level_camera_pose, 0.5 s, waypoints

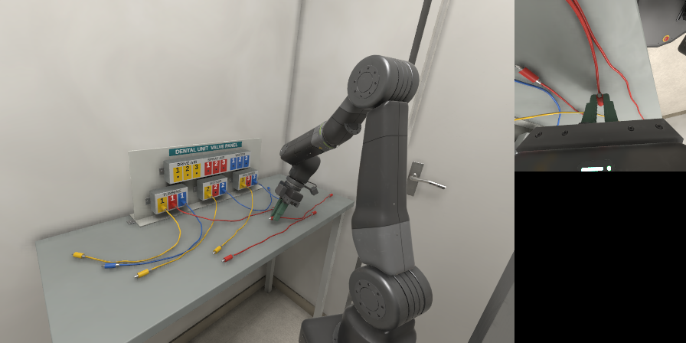R 99 412 752, -40 91 -13, 31 0 -95, 11. Base. Camera 1298, 2 31 95, 100 -8 0
R525603438460591487531500405011 B500500500

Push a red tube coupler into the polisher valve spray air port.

R520598456457590501499500400000 B501500500
